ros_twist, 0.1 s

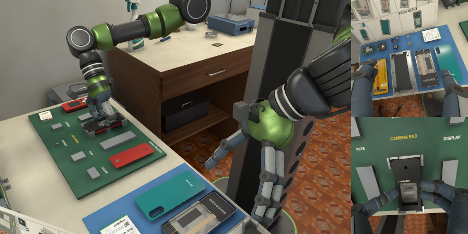R 471 -241 31, 0 2 -100, -1 -100 -2, 38, tips 0 -28 129, 12 27 131, -12 27 131. L 449 231 153, 57 2 -82, -25 -95 -19, 126, tips 0 75 145, 12 -74 147, -12 -74 147. Base. Camera 729 405 491, -54 -64 -55, -78 63 3

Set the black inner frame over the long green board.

right_twist: {linear: {x: 0.000, y: 0.000, z: 0.006}, angular: {x: 0.00, y: 0.00, z: 0.00}}
right_gripper: {position: 0.042}
right_thumb: {thumb_x: 0.000, thumb_y: 0.000, thumb_z: 0.000}
right_index: {index_x: 0.000, index_y: 0.000, index_z: 0.000}
right_middle: {middle_x: 0.000, middle_y: 0.000, middle_z: 0.000}
left_twist: {linear: {x: 0.000, y: 0.000, z: 0.000}, angular: {x: 0.00, y: 0.00, z: 0.00}}
left_gripper: {position: 0.126}
left_thumb: {thumb_x: 0.000, thumb_y: 0.000, thumb_z: 0.000}
left_index: {index_x: 0.000, index_y: 0.000, index_z: 0.000}
left_middle: {middle_x: 0.000, middle_y: 0.000, middle_z: 0.000}
cmd_vel: {linear: {x: 0.000, y: 0.000}, angular: {z: 0.00}}
